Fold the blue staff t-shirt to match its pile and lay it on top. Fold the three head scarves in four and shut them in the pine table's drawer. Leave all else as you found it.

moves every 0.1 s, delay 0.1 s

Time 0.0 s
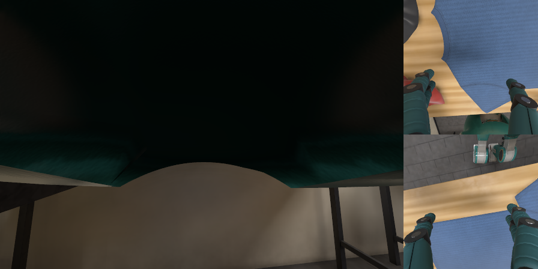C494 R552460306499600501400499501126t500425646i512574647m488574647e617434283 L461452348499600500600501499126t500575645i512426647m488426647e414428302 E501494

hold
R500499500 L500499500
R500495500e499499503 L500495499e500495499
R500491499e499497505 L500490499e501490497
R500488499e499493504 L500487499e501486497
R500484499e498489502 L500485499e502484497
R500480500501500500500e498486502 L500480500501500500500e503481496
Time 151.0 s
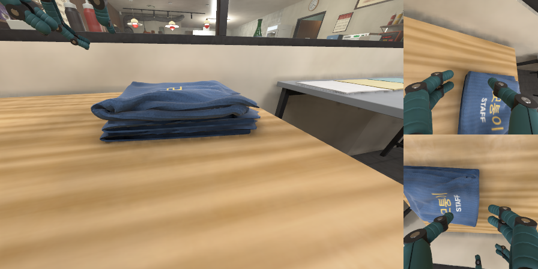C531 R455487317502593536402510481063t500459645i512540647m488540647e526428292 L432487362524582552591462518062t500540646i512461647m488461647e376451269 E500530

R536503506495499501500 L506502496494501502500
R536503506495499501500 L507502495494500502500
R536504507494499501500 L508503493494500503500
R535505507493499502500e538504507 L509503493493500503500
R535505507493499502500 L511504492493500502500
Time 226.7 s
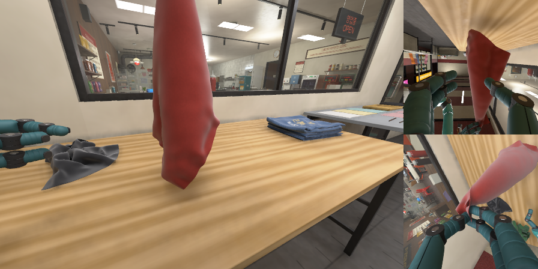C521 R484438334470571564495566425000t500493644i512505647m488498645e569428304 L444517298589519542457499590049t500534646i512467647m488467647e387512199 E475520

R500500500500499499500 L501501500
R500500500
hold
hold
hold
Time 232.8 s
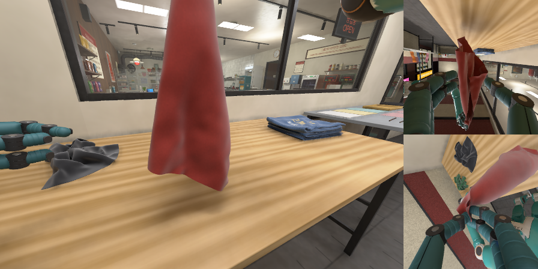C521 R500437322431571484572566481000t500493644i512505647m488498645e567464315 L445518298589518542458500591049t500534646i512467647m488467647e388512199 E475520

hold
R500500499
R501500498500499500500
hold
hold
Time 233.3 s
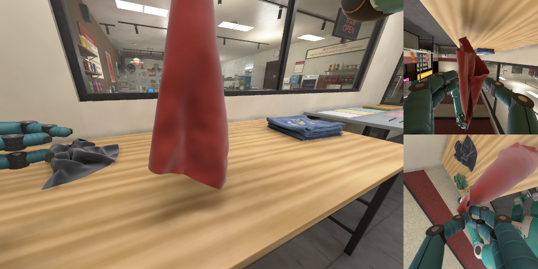C521 R500437321431571483573566482000t500493644i512505647m488498645e567464315 L444518298589518542458500591049t500534646i512467647m488467647e388513199 E475520

hold
hold
hold
hold
hold
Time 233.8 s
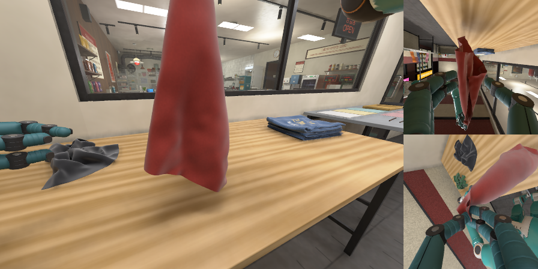C521 R501437321431571483573566482000t500493644i512505647m488498645e567464315 L444518298589518542458500591049t500534646i512467647m488467647e388513199 E475520

hold
hold
hold
hold
hold
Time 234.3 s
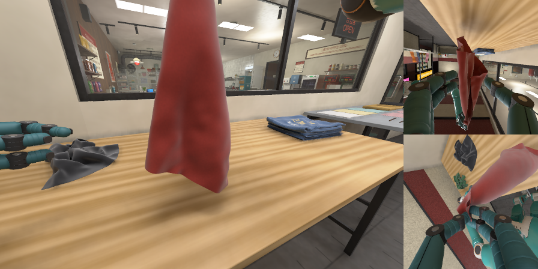C521 R500437321431571483573566482000t500493644i512505647m488498645e567464315 L444518298589518542458500591049t500534646i512467647m488467647e388513199 E475520

hold
hold
hold
hold
hold
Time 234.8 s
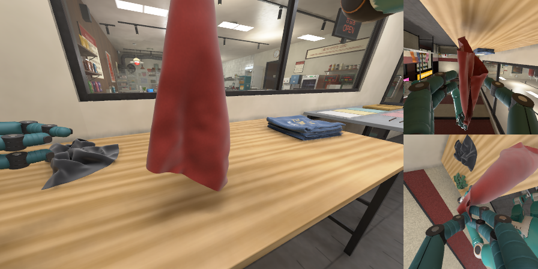C521 R500437321431571483573566482000t500493644i512505647m488498645e567464315 L444518298589518542458500591049t500534646i512467647m488467647e388513199 E475520

hold
hold
hold
hold
hold
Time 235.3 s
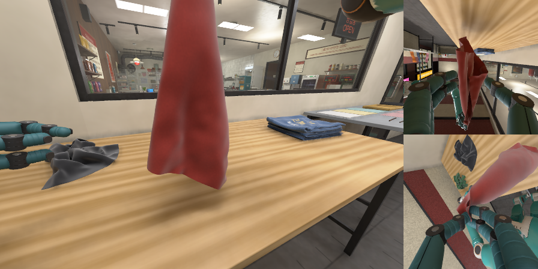C521 R500437321431571483573566482000t500493644i512505647m488498645e567464315 L444518298589518542458500591049t500534646i512467647m488467647e388513199 E475520

hold
hold
hold
hold
hold
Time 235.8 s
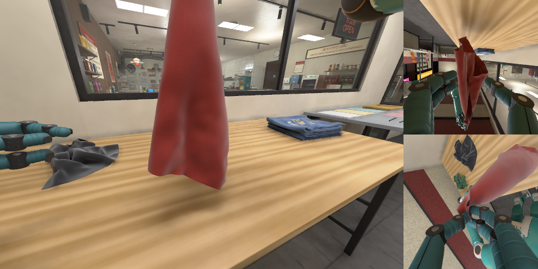C521 R501437321431571483573566482000t500493644i512505647m488498645e567464315 L444518298589518542458500591049t500534646i512467647m488467647e388513199 E475520

hold
hold
hold
hold
hold
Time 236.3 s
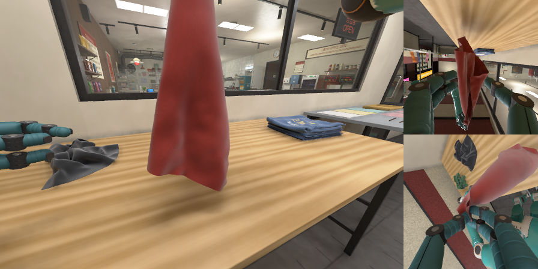C521 R501437321431571483573566482000t500493644i512505647m488498645e567464315 L444518298589518542458500591049t500534646i512467647m488467647e388513199 E475520

hold
hold
hold
hold
hold
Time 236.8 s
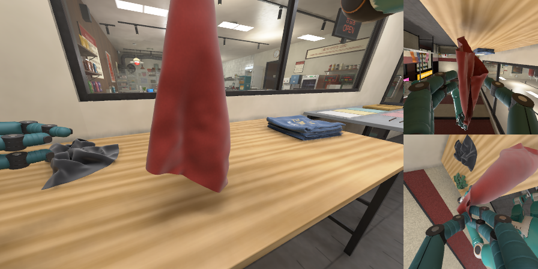C521 R500437321431571483573566482000t500493644i512505647m488498645e567464315 L444518298589518542458500591049t500534646i512467647m488467647e388513199 E475520

hold
hold
hold
hold
hold
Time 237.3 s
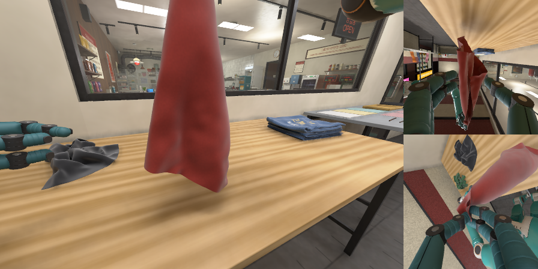C521 R501437321431571483573566482000t500493644i512505647m488498645e567464315 L444518298589518542458500591049t500534646i512467647m488467647e388513199 E475520

hold
hold
hold
hold
hold
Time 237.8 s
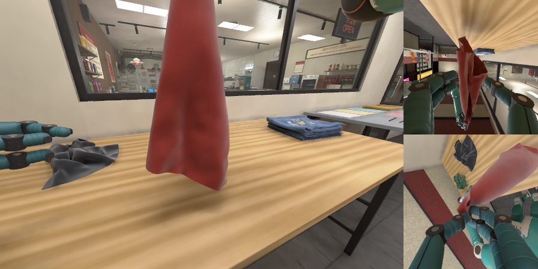C521 R501437321431571483573566482000t500493644i512505647m488498645e567464315 L444518298589518542458500591049t500534646i512467647m488467647e388513199 E475520

hold
hold
hold
hold
hold
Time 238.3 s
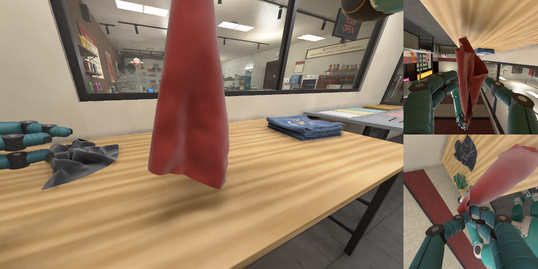C521 R501437321431571483573566482000t500493644i512505647m488498645e567464315 L444518298589518542458500591049t500534646i512467647m488467647e388513199 E475520

hold
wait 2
L501497503
L503492507
L505487511
L507484515
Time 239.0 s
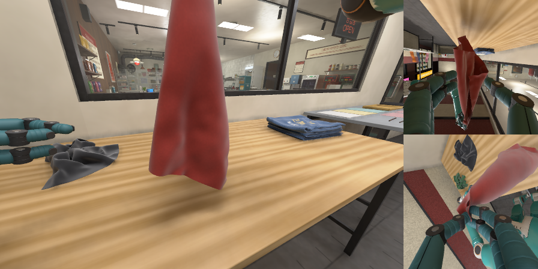C521 R500437321431571483573566482000t500493644i512505647m488498645e567464315 L445516300589518541458500591049t500534646i512467647m488467647e388512201 E475520

L508482517
L508481517501499500500
L508481517
L508481516
L507481516
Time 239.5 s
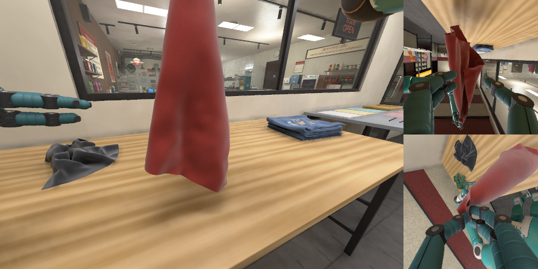C521 R500437321431571483573566482000t500493644i512505647m488498645e567464315 L449506309589517542457500590049t500534646i512467647m488467647e389508210 E475520

L507482516
L506486513
L503491508
L502496503
L501499501
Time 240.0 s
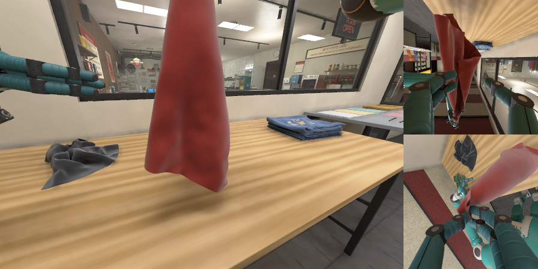C521 R501437321431571483573566482000t500493644i512505647m488498645e567464315 L452498316589518542457500590049t500534646i512467647m488467647e390503218 E475520

hold
hold
hold
hold
hold
